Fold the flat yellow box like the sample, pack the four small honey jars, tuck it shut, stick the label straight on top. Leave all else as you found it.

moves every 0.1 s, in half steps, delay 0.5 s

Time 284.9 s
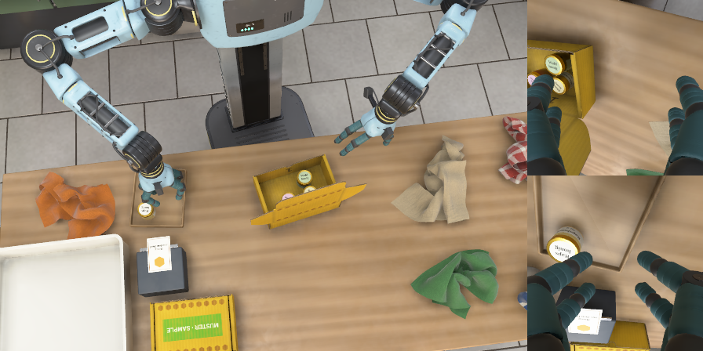C571 R424826355506598484595499530042t518471631i519529631m481529631r481471631e373749421 L561814389475596489591527532112t519566631i519434631m481434632r481566631e617758459

hold
hold
hold
hold
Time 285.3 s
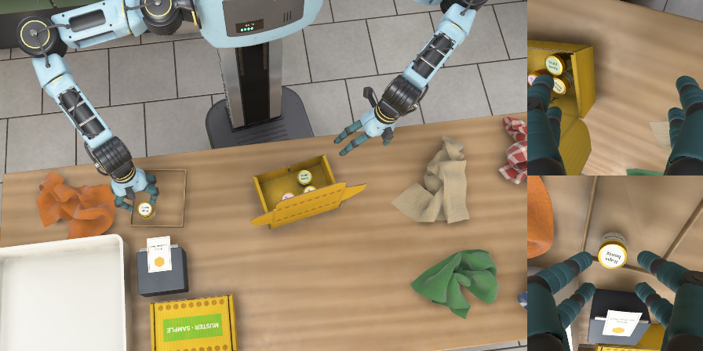C571 R413826354506598484595499530042t518471631i519529631m481529631r481470631e372748425 L561814389476596489591527532112t519566631i519434631m481434632r481566631e617758458

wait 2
R504526493
R505554482
R505566482
R505562488
R503554497
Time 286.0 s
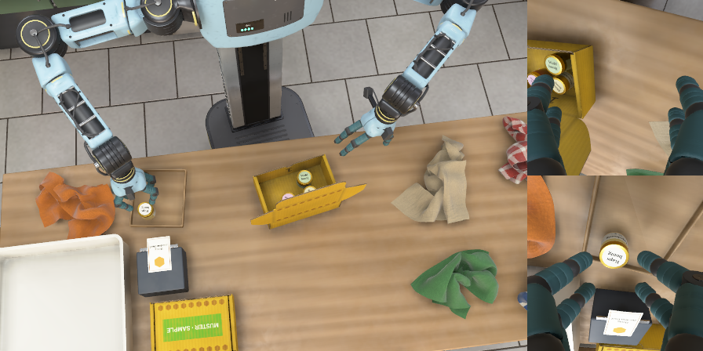C571 R413826354505598483595500530042t518471631i519529631m481529631r481470631e372748425 L561814389476596489591527532112t519566631i519434631m481434632r481566631e617758458

R501548502t500505501i500495501m500494500r500507500
R499536502t500511501i500489501m500488500r500513500
R501522502t500512500i500488500m500488500r500513500
Rt500502499i500496499m500496499r500504499
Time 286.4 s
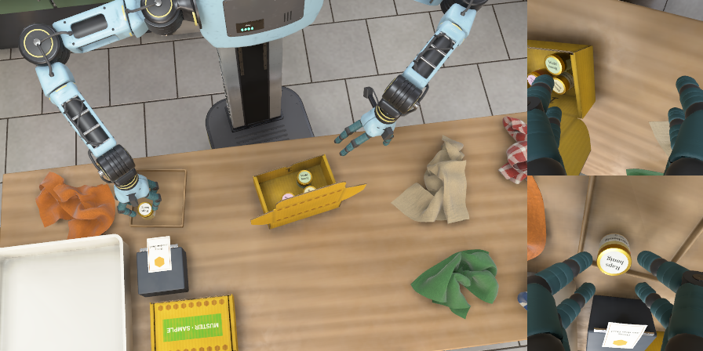C571 R414835351505599484595500530042t518471631i519529631m481529631r481470631e373751419 L561814389476596489591526532112t519566631i519434631m481434632r481566631e617758458

Rt500503498i500492497m500491497r500509496
Rt500509496i500484493m500482493r500518492
Rt500513495i500480491m500478491r500523490
Rt500507498i500489496m500487495r500514495
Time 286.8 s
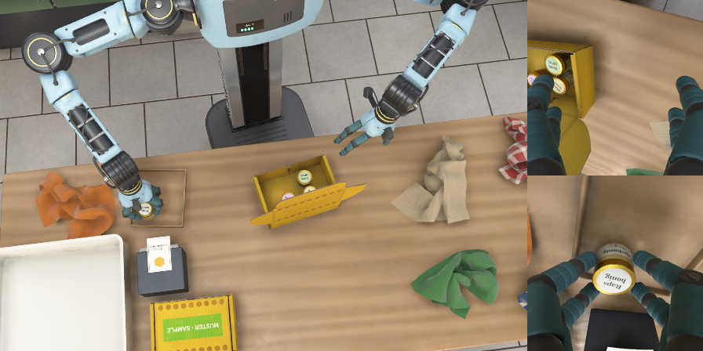C571 R414842351505598484595500530025t518480632i519521632m481521631r481479632e374752417 L561814389476596489591527532112t519566631i519434631m481434632r481566631e617758459

Rt500506498
hold
hold
R501456502
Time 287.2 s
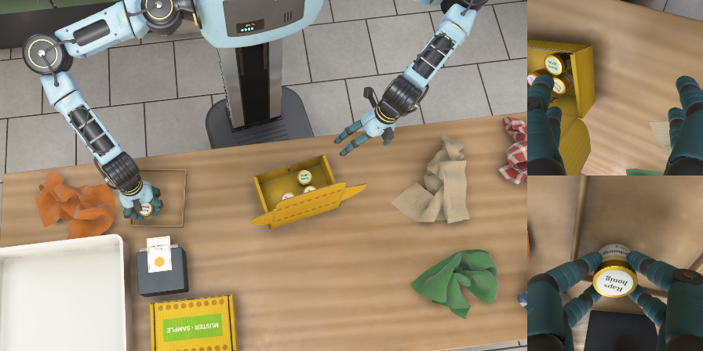C571 R414842350505598483595500530020t519482630i519518630m481519630r481481630e374753417 L561814389476596489591527532112t519566631i519434631m481434632r481566631e617758458

R503412503
R518380505
R541378511t500508497i500487495m500485494r500516494
R582408518t500509497i500485494m500482493r500519493
R617444524t500510496i500482492m500480491r500521491
R644474529
R655490532i500483493e543520412
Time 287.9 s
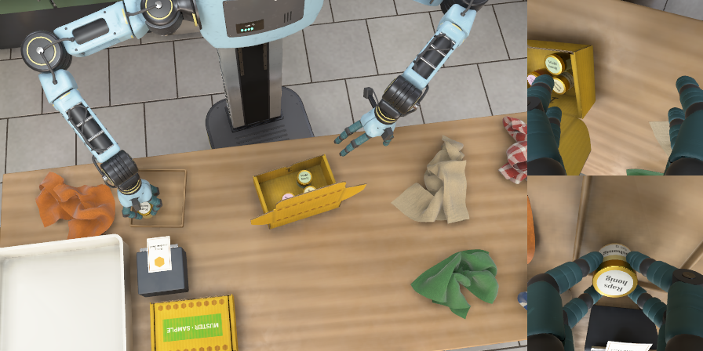C571 R414835350505598483595500530020t519482630i519518630m481519630r481481630e373750420 L561814389476596490591526532112t519566631i519434631m481434632r481566631e617758458

R659498533m500481492e555518403
R659500533
R658500533
R658500533
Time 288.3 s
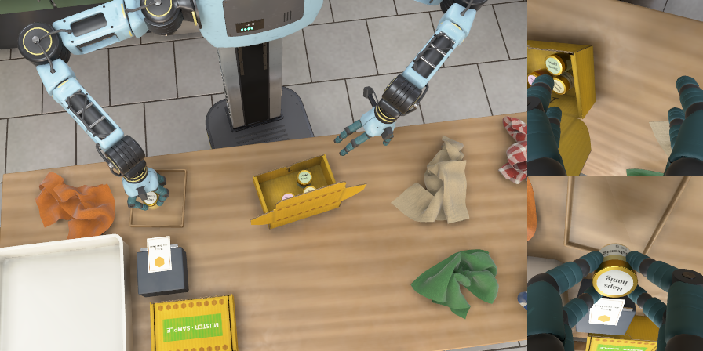C571 R427821353505598483595500530019t519482629i519517630m481518630r481481630e375751416 L561814389476596489591526532112t519566631i519434631m481434632r481566631e617758458

R659500533
R660502535e626524409
R660502535e635520419
R658500535e643516431
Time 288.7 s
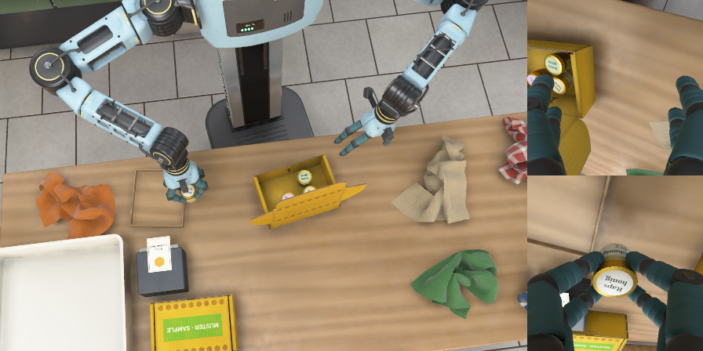C571 R453821358505599483595500530019t519482629i519517630m481518630r481481630e385754400 L561814389476596490591526532112t519566631i519434631m481434632r481566631e617758458

R658500535
R649500534
R609500525
R561500516
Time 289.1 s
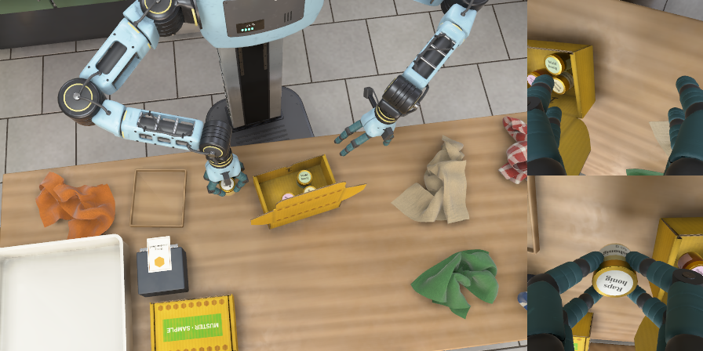C571 R479822362504599484595501530019t519482629i519517630m481518630r481481630e404758384 L561814389476596489591526532112t519566631i519434631m481434632r481566631e617758459

hold
R503498503
hold
hold
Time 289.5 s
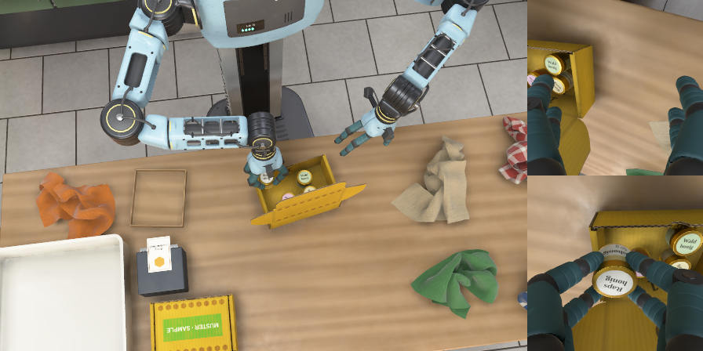C571 R503822367504599483595501530019t519482629i519517630m481518630r481481630e427761377 L561814389476596489591527532112t519566631i519434631m481434632r481566631e617758459

hold
hold
R496498501
R496498499
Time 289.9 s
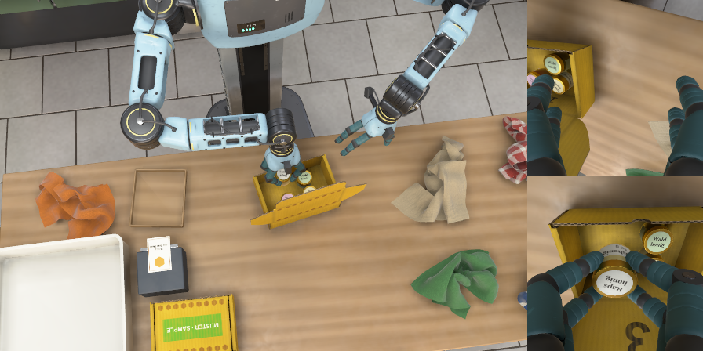C571 R509822368505598483595500530019t519482629i519517630m481518630r481481630e430761376 L561814389476596489591527532112t519566631i519434631m481434632r481566631e617758459

hold
Rt499509497i501483493m501481492r501521491
Ri501483493m501481491r501521490
Ri501483493m501481491r501521490
